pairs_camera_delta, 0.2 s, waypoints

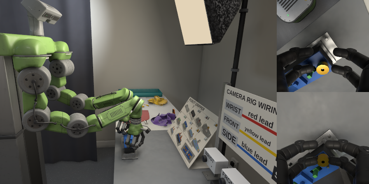R -16 310 1014, -2 97 24, -53 20 -83, 11, tips 19 -15 128, 18 11 127, -18 17 130, -18 -17 130. L -82 265 1174, -1 97 24, 52 -20 83, 34, tips 18 25 131, 18 -25 131, -18 -25 131, -18 25 130. Base. Camera 604, 2 -97 -25

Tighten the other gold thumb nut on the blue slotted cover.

R: position x=+0 y=-8 z=-2 grip=-1 thumb thumb_x=+0 thumb_y=+0 thumb_z=+0 index index_x=+0 index_y=+0 index_z=+0 middle middle_x=+0 middle_y=-7 middle_z=-3 ring ring_x=+0 ring_y=+7 ring_z=-3 | L: position x=+0 y=+0 z=+0 grip=-1 thumb thumb_x=+0 thumb_y=+0 thumb_z=+0 index index_x=+0 index_y=+0 index_z=+0 middle middle_x=+0 middle_y=+0 middle_z=-1 ring ring_x=+0 ring_y=+0 ring_z=+0 | base forward=+0 left=+0 turn_left=+0.0
